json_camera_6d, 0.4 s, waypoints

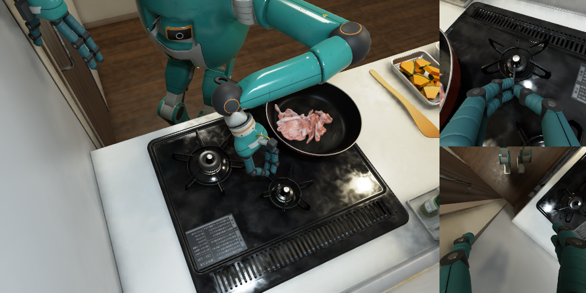R -328 -207 646, -3 51 86, 93 34 -17, 126, tips 0 -75 146, 12 74 147, -12 74 147. L 124 61 789, 45 69 56, -67 68 -30, 0, tips 0 7 144, 12 -6 146, -12 -6 146. Camera 779, 3 -51 -86
{"right": {"position": [-0.328, -0.207, 0.646], "rotation": [0.377, -0.791, 0.482, 0.926, 0.340, -0.167], "gripper": 0.126, "thumb": [0.000, -0.075, 0.146], "index": [0.012, 0.074, 0.147], "middle": [-0.012, 0.074, 0.147]}, "left": {"position": [0.124, 0.061, 0.789], "rotation": [0.592, 0.238, -0.770, -0.666, 0.682, -0.301], "gripper": 0.000, "thumb": [0.000, 0.007, 0.144], "index": [0.012, -0.006, 0.146], "middle": [-0.012, -0.006, 0.146]}}

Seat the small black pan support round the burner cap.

{"right": {"position": [-0.328, -0.207, 0.646], "rotation": [0.377, -0.791, 0.482, 0.926, 0.340, -0.167], "gripper": 0.126, "thumb": [0.000, -0.075, 0.146], "index": [0.012, 0.074, 0.147], "middle": [-0.012, 0.074, 0.147]}, "left": {"position": [0.124, 0.063, 0.792], "rotation": [0.591, 0.237, -0.771, -0.667, 0.681, -0.301], "gripper": 0.000, "thumb": [0.000, -0.019, 0.126], "index": [0.012, 0.016, 0.134], "middle": [-0.012, 0.016, 0.133]}}
